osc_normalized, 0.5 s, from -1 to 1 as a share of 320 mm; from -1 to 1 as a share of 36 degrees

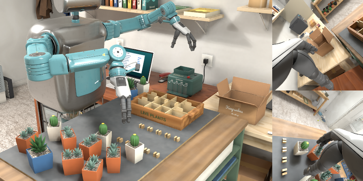R 555 -306 174, 3 -2 -100, 67 -75 3, 84, tips 15 -3 124, 21 96 126, 4 96 125. L 468 400 264, 0 0 -100, -100 0 0, 96, tips 15 12 123, 21 -106 124, 4 -106 125. Base. Camera 1147 -1203 695, -48 79 -37, 85 52 1

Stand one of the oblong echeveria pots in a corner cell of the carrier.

[0.023, -0.422, -0.099, 0.023, 0.018, -0.378, -0.75, 0.000, 0.000, 0.000, 0.000, 0.000, 0.000, 0.000, 0.000, 0.000, 0.000, 0.000, 0.000, 0.000, 0.000, 0.000, -1.00, 0.000, 0.000, 0.000, 0.000, 0.000, 0.000, 0.000, 0.000, 0.000, 0.000, 0.000, 0.000]
